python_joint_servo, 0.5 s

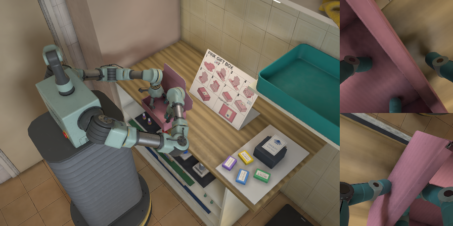R joints 52 30 -59 99 104 -120 12, 487 -137 836, 1 12 -99, 8 99 12, 16, tips 0 -15 142, 9 15 141, -6 15 140. L joints 55 12 -63 85 99 -134 12, 510 60 819, 3 8 -100, 12 99 9, 79, tips 0 50 147, 35 -23 145, -42 -26 146. Torso joints 387. Base. Camera -184 -1024 2191, 38 53 -76, 78 -63 -5
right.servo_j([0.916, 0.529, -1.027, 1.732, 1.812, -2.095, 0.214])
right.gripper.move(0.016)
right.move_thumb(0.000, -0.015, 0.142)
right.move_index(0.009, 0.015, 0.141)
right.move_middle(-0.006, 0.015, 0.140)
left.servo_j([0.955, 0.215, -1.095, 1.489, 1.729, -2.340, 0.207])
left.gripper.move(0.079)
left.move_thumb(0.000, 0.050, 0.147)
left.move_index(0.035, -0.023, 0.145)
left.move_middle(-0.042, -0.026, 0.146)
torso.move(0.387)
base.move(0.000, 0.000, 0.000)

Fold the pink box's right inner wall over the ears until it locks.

right.servo_j([0.984, 0.486, -1.134, 1.705, 1.839, -2.180, 0.327])
right.gripper.move(0.029)
right.move_thumb(0.000, -0.024, 0.147)
right.move_index(0.022, 0.012, 0.147)
right.move_middle(-0.013, 0.007, 0.147)
left.servo_j([0.943, 0.208, -1.113, 1.473, 1.721, -2.346, 0.205])
left.gripper.move(0.095)
left.move_index(0.061, -0.029, 0.147)
left.move_middle(-0.040, -0.027, 0.147)
